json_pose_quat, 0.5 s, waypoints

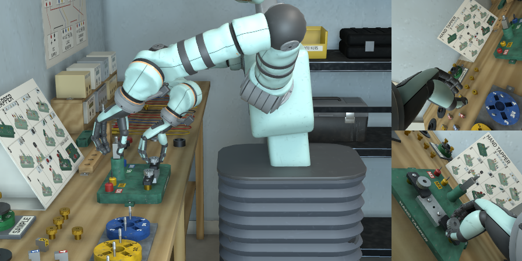R 361 36 65, -1 -1 -100, 98 18 -1, 23, tips 13 21 105, 21 56 106, 5 56 105. L 397 452 217, 0 0 -100, -94 34 0, 19, tips 13 -23 105, 20 -55 105, 5 -55 105. Base. Camera 133 1800 617, 6 -96 -26, -100 -6 -1
{"right": {"position": [0.361, 0.036, 0.065], "rotation": [0.000, 0.639, 0.769, -0.006], "gripper": 0.023, "thumb": [0.013, 0.021, 0.105], "index": [0.021, 0.056, 0.106], "middle": [0.005, 0.056, 0.105]}, "left": {"position": [0.397, 0.452, 0.217], "rotation": [0.001, -0.575, 0.818, -0.002], "gripper": 0.019, "thumb": [0.013, -0.023, 0.105], "index": [0.020, -0.055, 0.105], "middle": [0.005, -0.055, 0.105]}, "base": [0.000, 0.000, 0.000]}

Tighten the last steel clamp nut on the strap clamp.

{"right": {"position": [0.360, 0.035, 0.063], "rotation": [0.000, 0.158, 0.987, -0.005], "gripper": 0.034, "thumb": [0.012, 0.016, 0.105], "index": [0.021, 0.063, 0.106], "middle": [0.005, 0.062, 0.105]}, "left": {"rotation": [0.002, -0.575, 0.818, -0.001], "middle": [0.005, -0.056, 0.105]}}
